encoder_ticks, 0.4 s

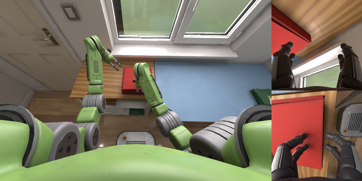R joints -24 -16 65 58 133 124 -19, 489 -32 98, 14 0 -99, -99 1 -14, 52, tips 19 -34 147, 18 34 146, -18 33 146, -18 -33 147. L joints 3 12 42 68 149 121 5, 651 180 205, 40 -17 -90, 66 74 16, 126, tips 18 74 147, 18 -74 147, -18 -74 146, -18 74 147. Torso joints 711. Base. Head 0 62. Camera 98 0 778, 47 0 -88, 0 -100 0
1774,1867,2786,2710,3566,3457,1831,52,19,-34,147,18,34,146,-18,33,146,-18,-33,147,2082,2179,2530,2821,3746,3429,2109,126,18,74,147,18,-74,147,-18,-74,146,-18,74,147,711,0,0,2048,2048,2753

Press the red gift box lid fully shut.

1775,1869,2774,2711,3574,3443,1838,52,19,-34,147,18,34,146,-18,34,146,-18,-32,147,2150,2083,2603,2862,3749,3517,1860,126,18,74,147,18,-74,146,-18,-74,146,-18,74,146,711,0,0,2048,2048,2753
